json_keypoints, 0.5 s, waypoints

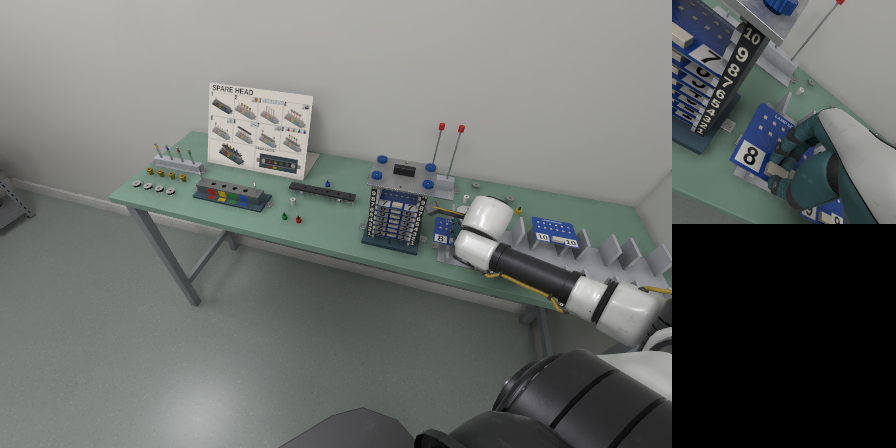R 388 -571 117, 4 -4 -100, 67 -74 6, 9, tips 15 32 124, 24 56 125, 6 57 125, -10 41 57, -21 40 52. Base. Head -28 45. Camera 65 -45 713, 62 -33 -71, -47 -88 0
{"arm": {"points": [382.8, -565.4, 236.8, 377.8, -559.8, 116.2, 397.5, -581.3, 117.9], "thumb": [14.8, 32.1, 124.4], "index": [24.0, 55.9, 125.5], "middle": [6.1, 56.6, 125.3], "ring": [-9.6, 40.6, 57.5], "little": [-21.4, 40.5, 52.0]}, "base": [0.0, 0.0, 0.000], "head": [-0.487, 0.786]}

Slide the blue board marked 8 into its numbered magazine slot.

{"arm": {"points": [370.1, -449.2, 239.1, 367.7, -446.6, 118.8, 381.4, -461.1, 119.8], "thumb": [16.1, 47.1, 119.9], "index": [21.9, 49.2, 123.3], "middle": [6.1, 49.9, 122.5], "ring": [-10.4, 41.2, 56.7], "little": [-21.6, 41.9, 50.6]}, "base": [0.1, 0.0, 0.000]}
